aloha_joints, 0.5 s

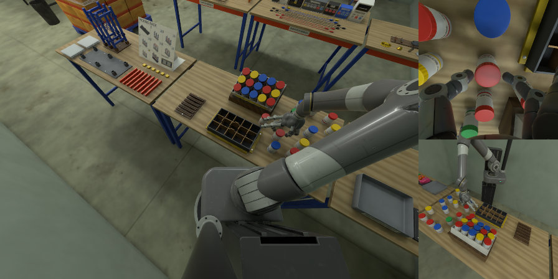R joints 71 43 38 114 -51 44 -82, 445 -302 88, 2 4 -100, 46 89 5, 58, tips 0 -42 176, 30 125 157, 0 39 178, -30 124 157. Torso joints 869. Base. Camera 3 156 858, 45 0 -89, 0 -100 0
[1.243, 0.757, 0.672, 1.983, -0.885, 0.763, -1.424, 0.38, 0.000, -0.042, 0.176, 0.030, 0.125, 0.157, 0.000, 0.039, 0.178, -0.030, 0.124, 0.157, 0.869, 0.000, 0.000, 0.000]

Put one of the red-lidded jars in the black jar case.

[1.236, 0.765, 0.663, 1.983, -0.891, 0.749, -1.412, 0.32, 0.000, -0.036, 0.176, 0.030, 0.123, 0.158, 0.000, 0.031, 0.177, -0.030, 0.124, 0.158, 0.869, 0.000, 0.000, 0.000]
